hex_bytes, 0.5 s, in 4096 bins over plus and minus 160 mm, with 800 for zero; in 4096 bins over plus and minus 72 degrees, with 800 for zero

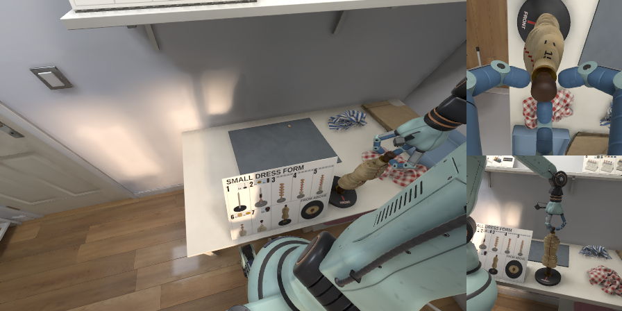R 504 419 284, 0 100 0, 16 -1 99, 32, tips 0 -24 132, 21 12 133, -20 12 132. Base. Camera 725, 0 82 57, 100 0 0

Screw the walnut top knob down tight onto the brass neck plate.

7FD7F27FF80F7F817AC72800800800800800800800800800800800800
